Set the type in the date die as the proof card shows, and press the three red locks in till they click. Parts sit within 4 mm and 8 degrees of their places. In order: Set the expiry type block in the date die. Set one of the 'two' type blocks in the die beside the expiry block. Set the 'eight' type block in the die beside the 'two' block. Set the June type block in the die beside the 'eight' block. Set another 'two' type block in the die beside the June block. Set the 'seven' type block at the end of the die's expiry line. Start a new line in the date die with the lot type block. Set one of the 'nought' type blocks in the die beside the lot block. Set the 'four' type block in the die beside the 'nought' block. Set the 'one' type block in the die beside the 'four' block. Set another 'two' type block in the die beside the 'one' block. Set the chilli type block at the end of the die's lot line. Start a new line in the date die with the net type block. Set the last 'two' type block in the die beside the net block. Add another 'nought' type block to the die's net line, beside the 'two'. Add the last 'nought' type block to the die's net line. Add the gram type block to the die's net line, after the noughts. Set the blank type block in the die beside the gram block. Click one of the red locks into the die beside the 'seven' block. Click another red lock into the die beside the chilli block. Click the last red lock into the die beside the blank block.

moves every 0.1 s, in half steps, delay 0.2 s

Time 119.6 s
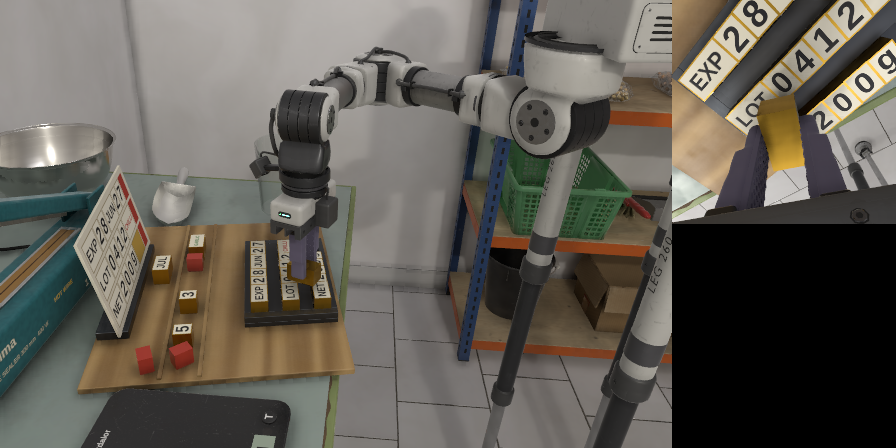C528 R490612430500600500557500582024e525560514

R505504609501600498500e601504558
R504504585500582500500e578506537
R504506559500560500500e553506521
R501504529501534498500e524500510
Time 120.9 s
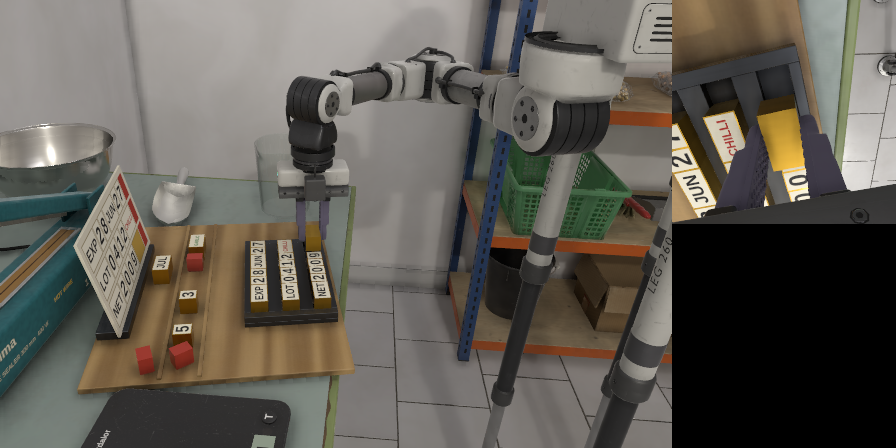C528 R492617455501600500599499514024e547564527

R500516496500500500511
R502510497
hold
hold
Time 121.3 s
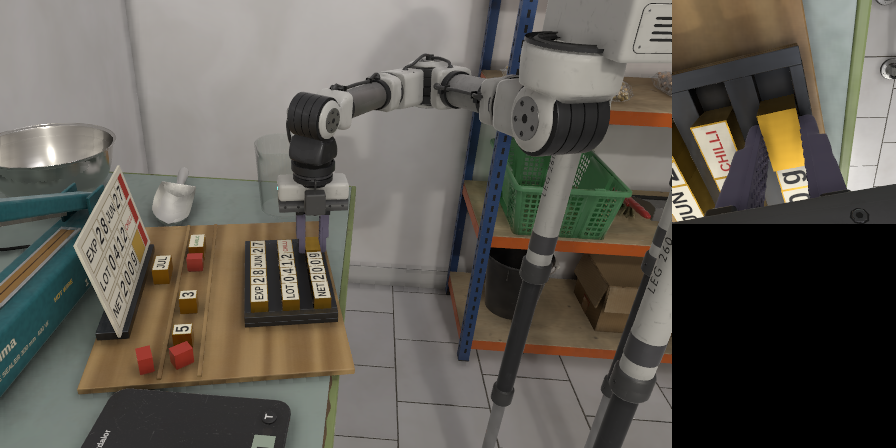C528 R492621455500600501599500514024e547565526

hold
hold
R499480502
R497462501500500500503
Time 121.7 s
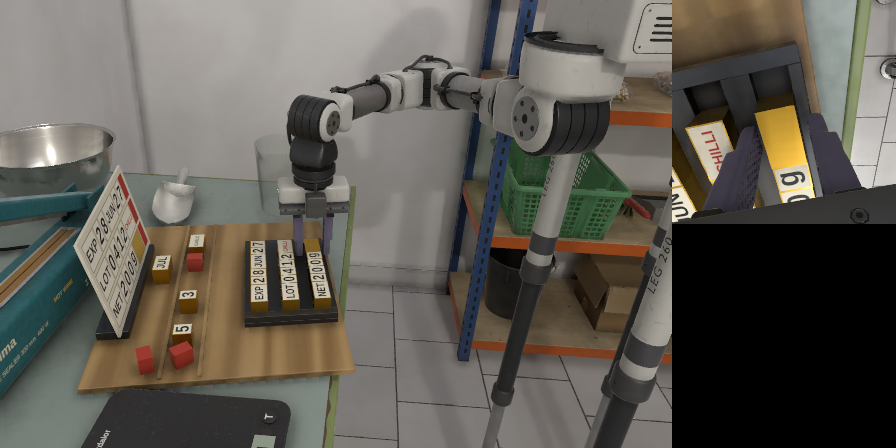C528 R492621454500600501599500515035e547565526

R484460499
R464474494
R426488490e445490475
R393496486500502500500e424488463
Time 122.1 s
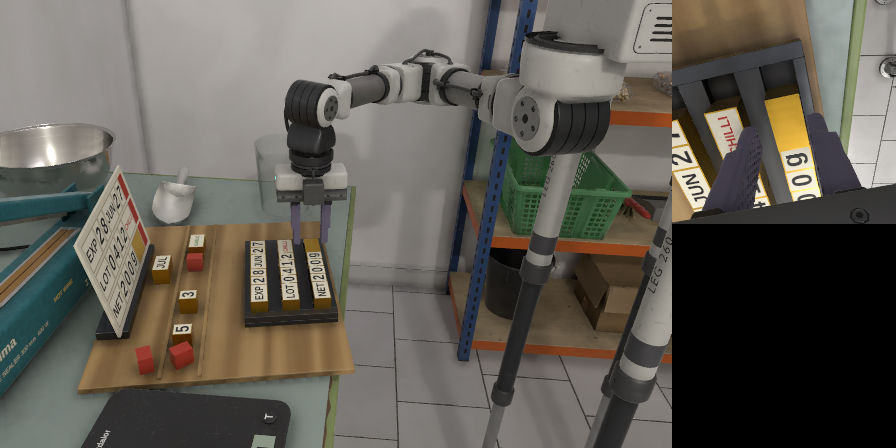C528 R489615454500600501599500515038e544563525

R371500484e413492451
R363502481e411496443
R363506481e414496438
R371508484499500502500e421498435
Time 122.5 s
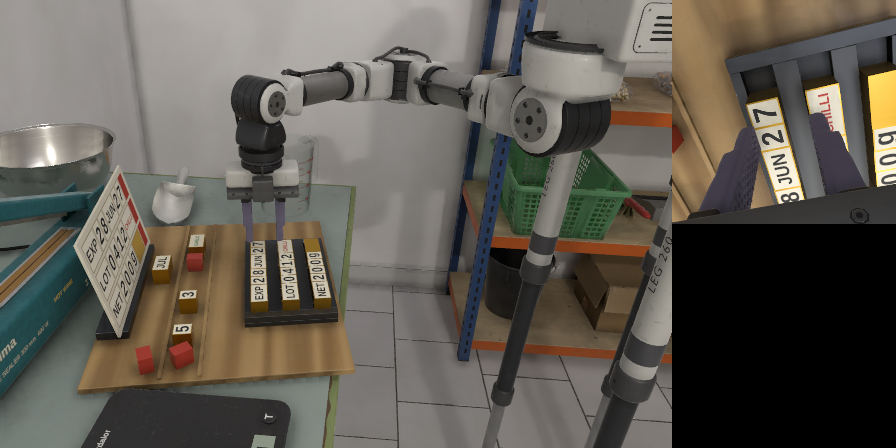C528 R465614451501600500599499514038e527561516

R400508487e441498447
R433508491
R467506496
R487502499
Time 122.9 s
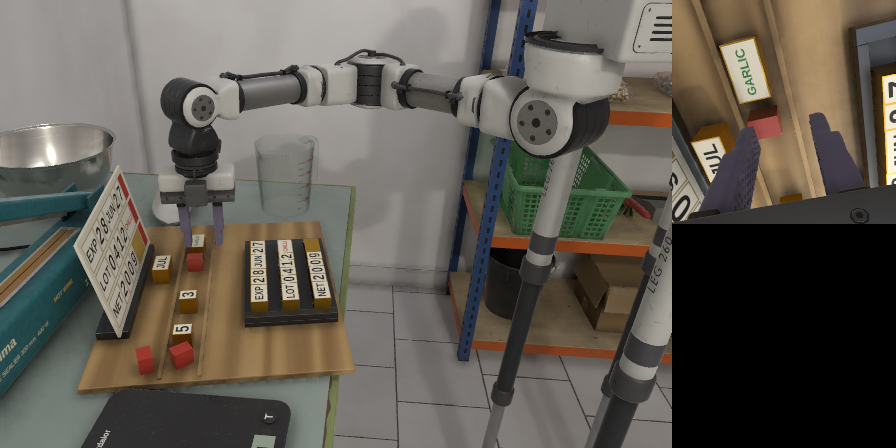C528 R445615448501600500599499514038e515561505

hold
hold
hold
R501516498
R501532498
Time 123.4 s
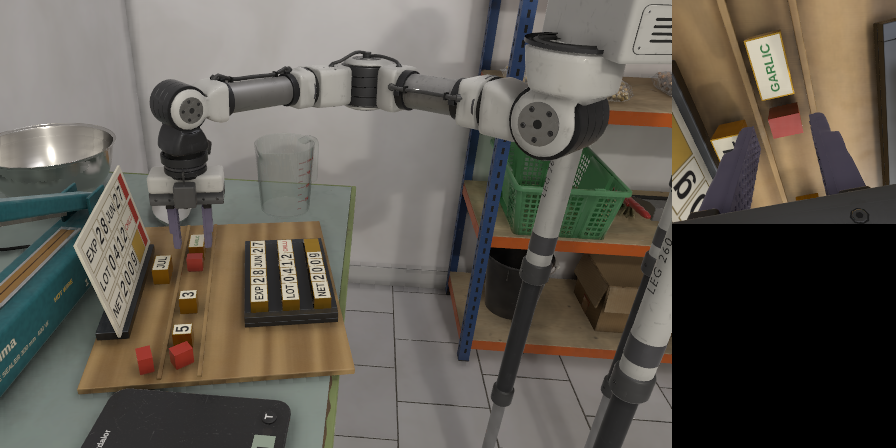C528 R443616448500600500599500514038e514561505

R501538498
R501532498500500500476
R500520500
R500512500
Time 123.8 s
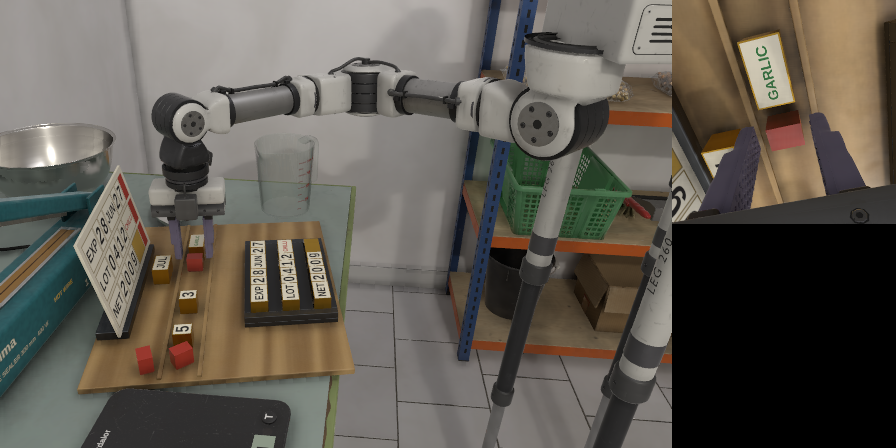C528 R443622448500600500599500514038e514564504

hold
hold
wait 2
R502482501
R509462505e503476507
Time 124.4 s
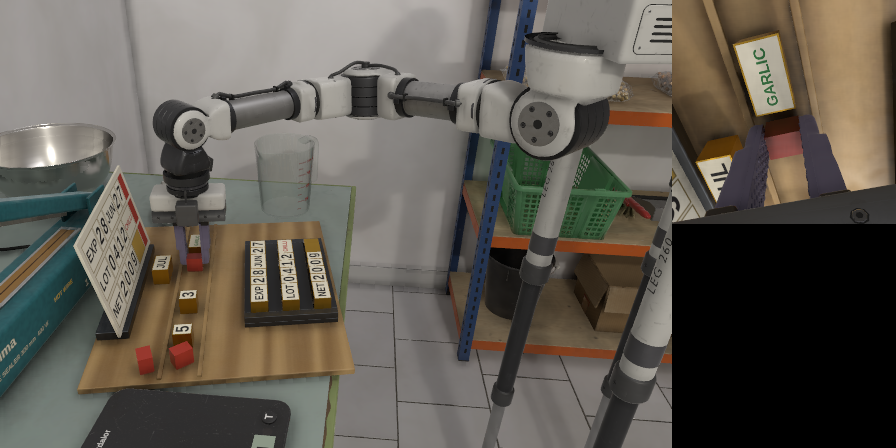C528 R443623448500600500599500514024e514565504

R532444517e520468524
R560444532e546468547
R590464548
R605488555
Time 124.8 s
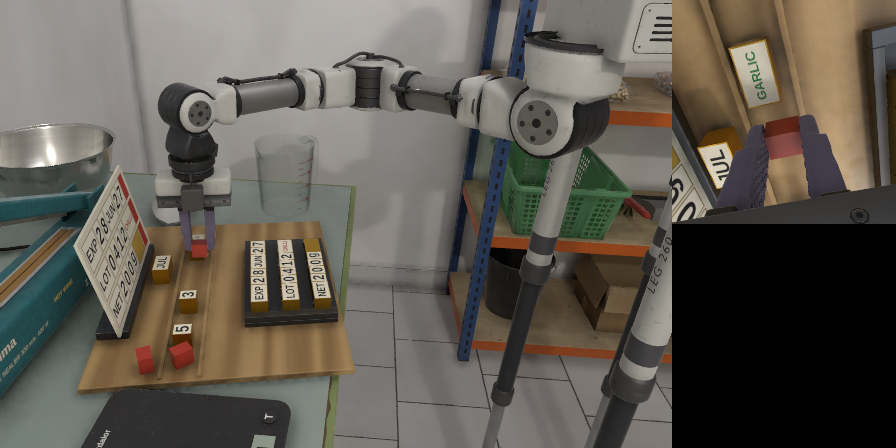C528 R449614451499600500599501514024e519560509

R591502547
R563506532
R531504514
hold
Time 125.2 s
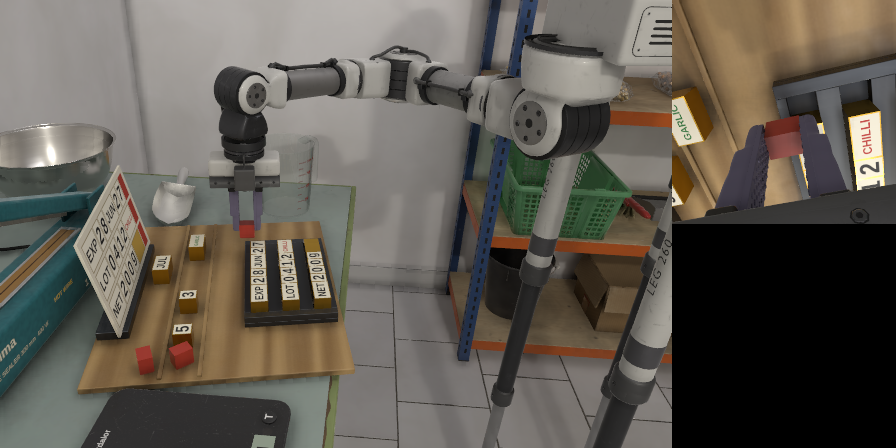C528 R466613460499600500599501514024e534561520

R502500501
hold
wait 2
R501516498e503500502
R501532498498500499500
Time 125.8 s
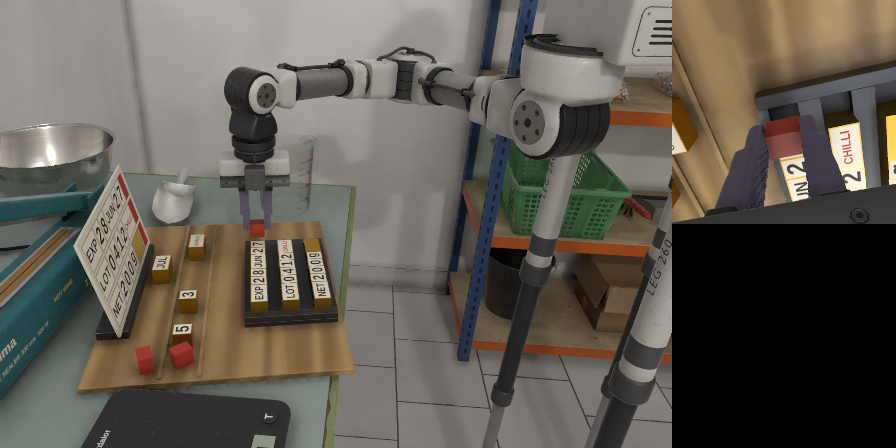C528 R468613461500600500599500514024e535561521

R501538498
R500532500
R498524499
R500520500
